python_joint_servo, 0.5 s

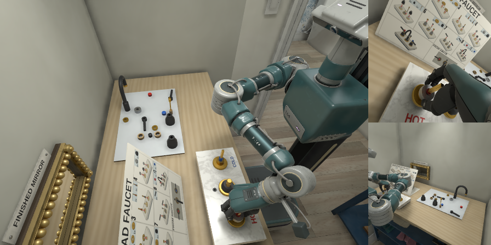R joints 93 -21 -92 89 58 -103 115, 392 291 88, 2 2 -100, 99 -14 2, 30, tips 13 23 125, 24 68 125, 6 68 125, -10 43 56, -22 42 51. Torso joints 578. Base. Camera 566 456 717, -7 -67 -74, -99 12 -2
arm.servo_j([1.626, -0.369, -1.600, 1.547, 1.013, -1.799, 2.001])
arm.gripper.move(0.030)
arm.move_thumb(0.013, 0.023, 0.125)
arm.move_index(0.024, 0.068, 0.125)
arm.move_middle(0.006, 0.068, 0.125)
arm.move_ring(-0.010, 0.043, 0.056)
arm.move_little(-0.022, 0.042, 0.051)
torso.move(0.578)
base.move(0.000, 0.000, 0.000)

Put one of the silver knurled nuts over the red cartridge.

arm.servo_j([1.623, -0.373, -1.599, 1.535, 1.015, -1.802, 2.003])
arm.gripper.move(0.032)
arm.move_thumb(0.013, 0.022, 0.125)
arm.move_index(0.024, 0.070, 0.125)
arm.move_middle(0.006, 0.069, 0.125)
arm.move_little(-0.021, 0.041, 0.052)
